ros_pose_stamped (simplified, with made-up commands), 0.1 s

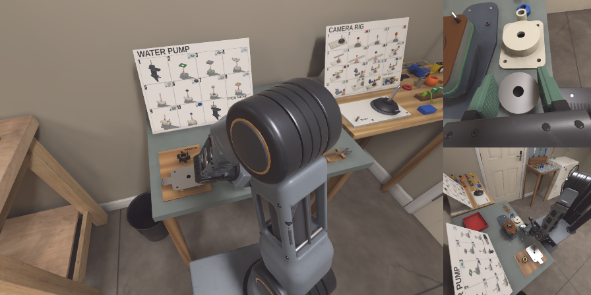R 366 -58 42, 13 -86 -50, -99 -15 0, 53. Base. Head -14 49. Camera 16 147 590, 64 -16 -75, -25 -97 0
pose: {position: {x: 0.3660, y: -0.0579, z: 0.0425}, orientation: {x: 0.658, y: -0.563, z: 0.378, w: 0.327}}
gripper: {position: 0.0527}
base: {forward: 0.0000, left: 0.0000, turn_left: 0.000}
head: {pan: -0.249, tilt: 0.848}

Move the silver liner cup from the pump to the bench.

pose: {position: {x: 0.3660, y: -0.0578, z: 0.0335}, orientation: {x: 0.659, y: -0.564, z: 0.376, w: 0.326}}
gripper: {position: 0.0427}
